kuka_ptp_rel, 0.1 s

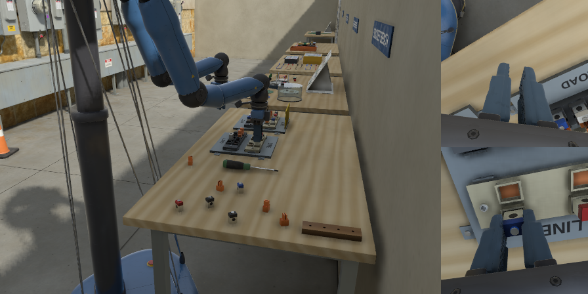R joints -20 17 79 0 -96 55, 515 -60 60, 0 0 -100, 57 82 0, 21. L joints 16 13 91 0 -104 -91, 501 339 97, 0 1 -100, 97 26 0, 14. Torso joints 818. Base. Camera -138 -1402 564, 32 88 -34, 94 -34 0

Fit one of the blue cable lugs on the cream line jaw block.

R: PTP_REL {A1 0.00, A2 0.07, A3 -0.65, A4 -0.01, A5 0.57, A6 0.00}
R: GRIP(0.0)
L: PTP_REL {A1 0.02, A2 0.02, A3 -0.05, A4 0.01, A5 0.02, A6 -0.01}
